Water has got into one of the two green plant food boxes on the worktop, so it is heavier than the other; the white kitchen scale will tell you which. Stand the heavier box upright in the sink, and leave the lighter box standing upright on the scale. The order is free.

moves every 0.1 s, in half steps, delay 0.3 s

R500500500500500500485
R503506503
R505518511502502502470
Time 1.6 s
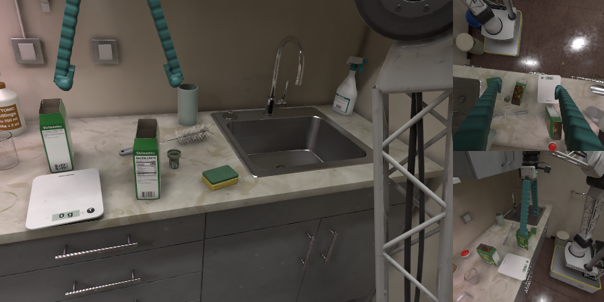C530 R446557407500600500405500469190e551497348

R509534525509504504500
R516550533517508504460
R520560543526512507463
R521570547530512508460
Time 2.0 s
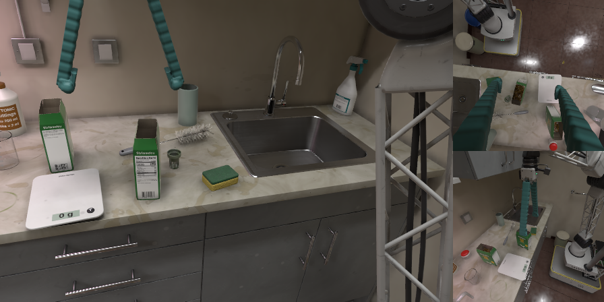C530 R447560409500600501405500470187e552496347

R520570543530512508465
R516568537528512508460
R512554526522508505468
R507538515513504503500
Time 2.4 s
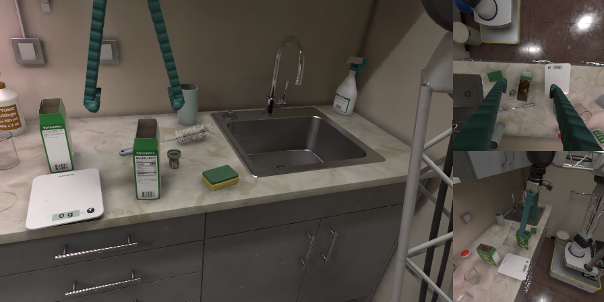C530 R451575419496598520402501479147e567493338

R502524508
hold
hold
R500502500500500502493
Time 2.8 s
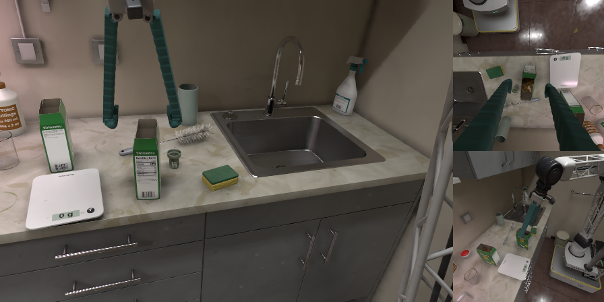C530 R452584422495595530401501483116e572492334

R501512504
R500526508500500502494
R497544515
R498558519500502500492
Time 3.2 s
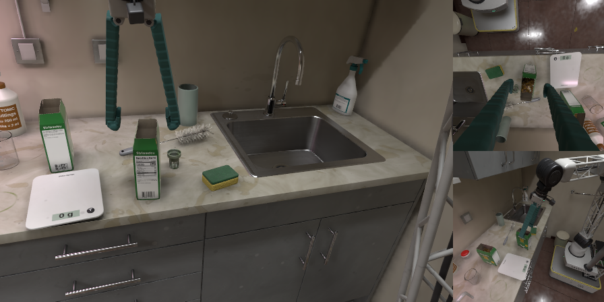C530 R452585423494595531401500483108e573491334

R497570523
R497574523500500500487
R497570523
R496562521500500500485
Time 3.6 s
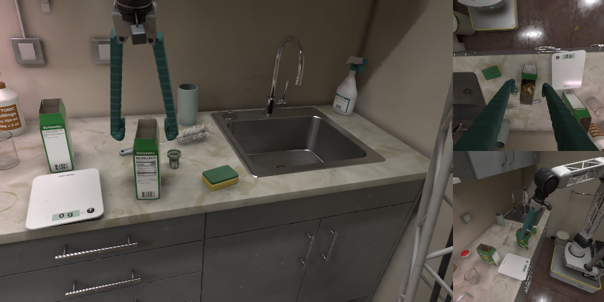C530 R452595426495595530401500484097e572492335

R498548517
R498532511
R501516504
hold
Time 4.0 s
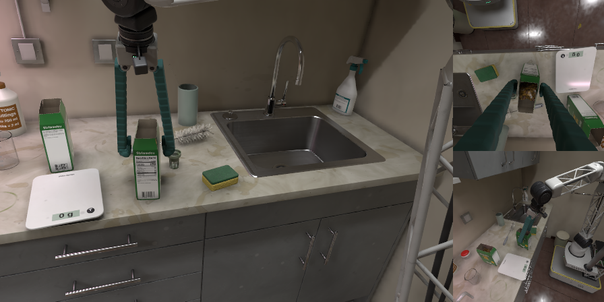C530 R451609431495595530401500484079e569492337

hold
R500498500500500502485
hold
hold
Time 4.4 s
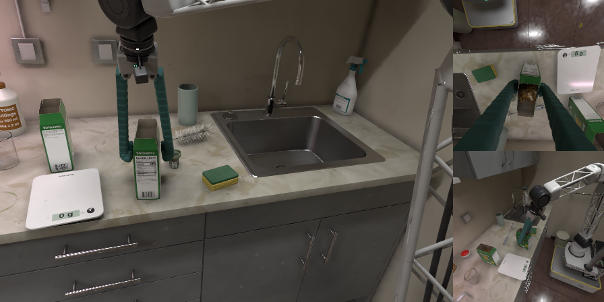C530 R451612432495595530401500484077e568492338

hold
hold
hold
hold
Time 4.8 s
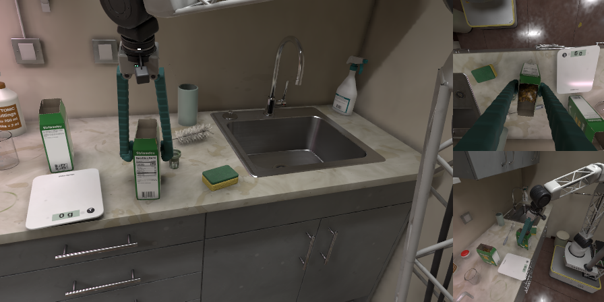C530 R451612432494595530401499484070e568492338

R500500500500500500493
R500498500
R500488500
R500476500
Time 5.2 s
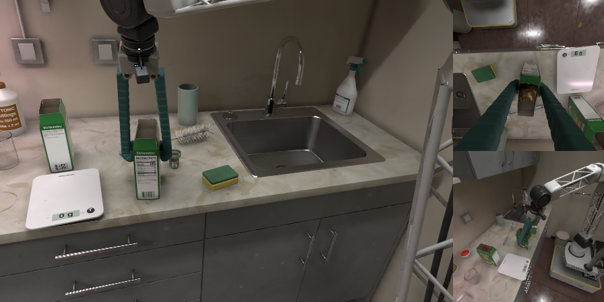C530 R451612432494595530401499484067e568492338

R502458500
R500448500
R502446498
R500458498
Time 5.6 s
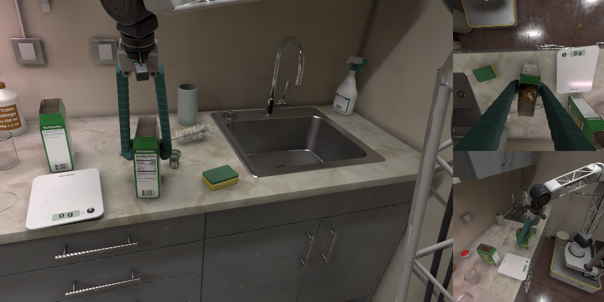C530 R451609432494595530401499484066e569492338

R502476498
R500490500
hold
hold
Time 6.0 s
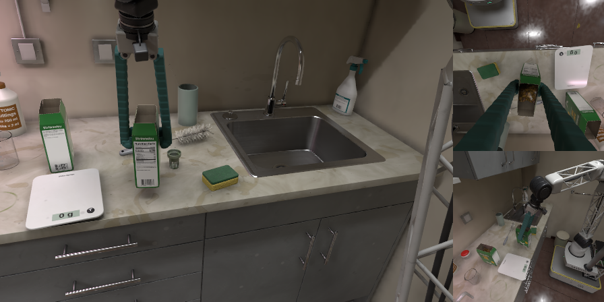C530 R451602432494595530401499484066e569492337

R482492494500500498500
R462492488500498498500
R432492478500492498500
R412490472500488500500
R397490467500484502500
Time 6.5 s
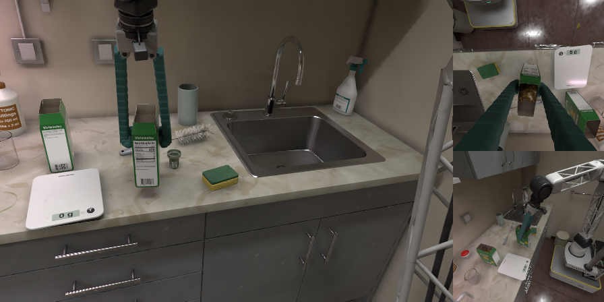C530 R449601431495595530401500484066e566493338

R395490468500484502500
R392490466498482502500
R390492467498482502500
R393496468498484502500
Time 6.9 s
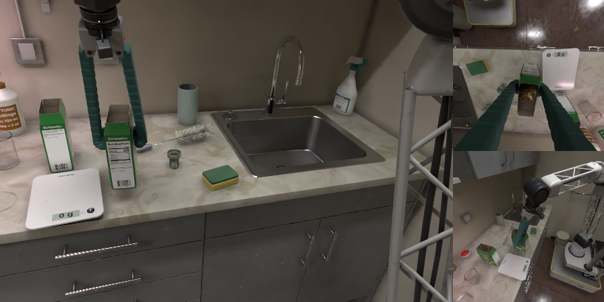C530 R430601425494595530403501475066e553496341

R401502469501486504500
R427518477501490504500
R457530483
R484528493
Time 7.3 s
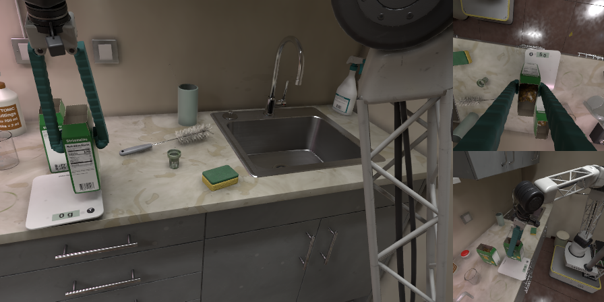C530 R410600419491595529406502465066e540499344

R497518497
R504504499
R504498499
hold
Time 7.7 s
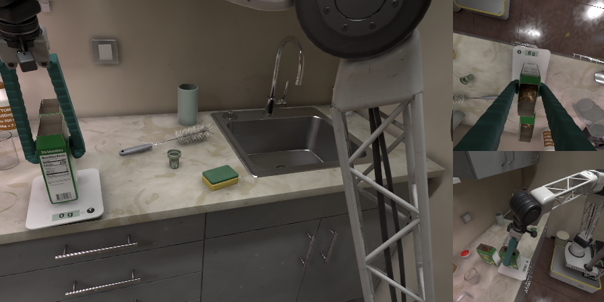C530 R399607415488595529408501461066e533502344

hold
R500494500500500500500
hold
hold
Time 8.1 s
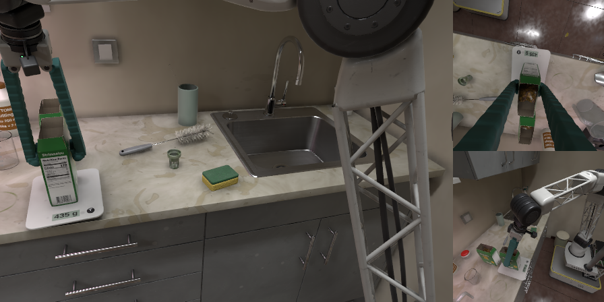C530 R399608415487595529408499461066e534501344

hold
R502500500500500500518
hold
hold
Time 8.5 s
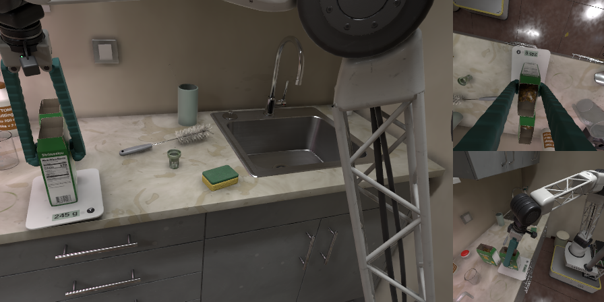C530 R399608415487595529408499461066e534501344

hold
hold
hold
hold
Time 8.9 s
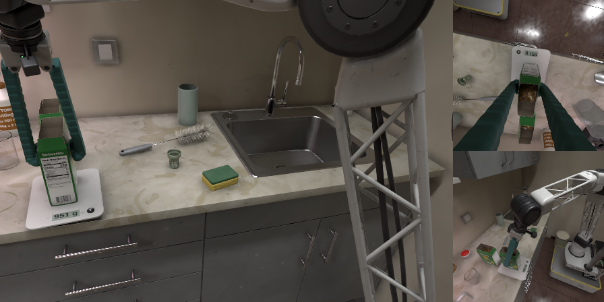C530 R399608415487595529408499461066e534501344

hold
hold
hold
hold
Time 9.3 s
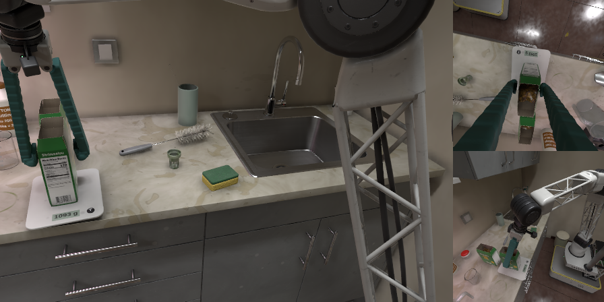C530 R399608415487595529408499461084e534501344

hold
hold
hold
hold
R500498500500500500478
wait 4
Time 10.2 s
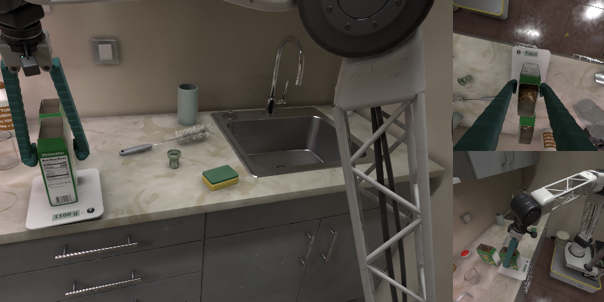C530 R399608415487595529408499461084e534501344

hold
hold
hold
R502498500500500500493
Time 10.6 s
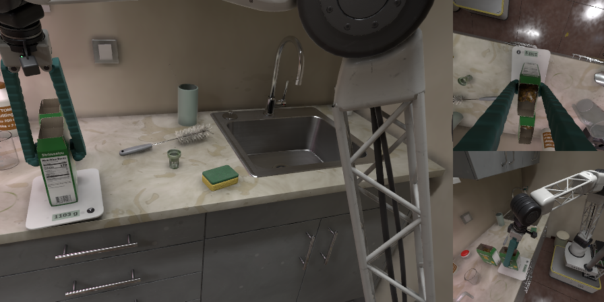C530 R399608415487595529408500461067e534501344

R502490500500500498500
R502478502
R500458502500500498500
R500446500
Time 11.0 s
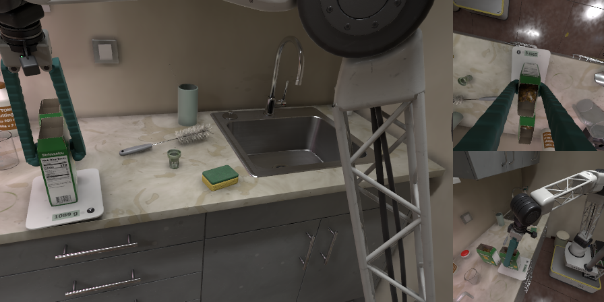C530 R399608415487595529408500461067e534501344

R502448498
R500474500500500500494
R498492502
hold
